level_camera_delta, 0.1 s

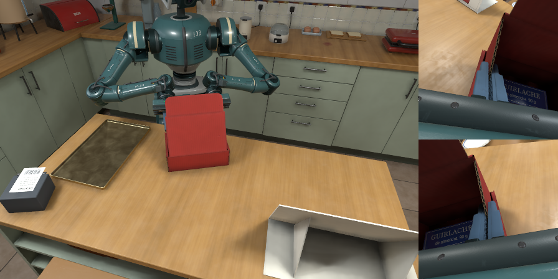R -161 630 851, 9 48 -87, -100 2 -9, 3. L 49 630 891, 20 48 -85, -97 -4 -25, 3. Base. Camera 778, 0 63 78, 100 0 0

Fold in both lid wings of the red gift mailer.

R500532515472499496497 L498532512472500494497 B500500500
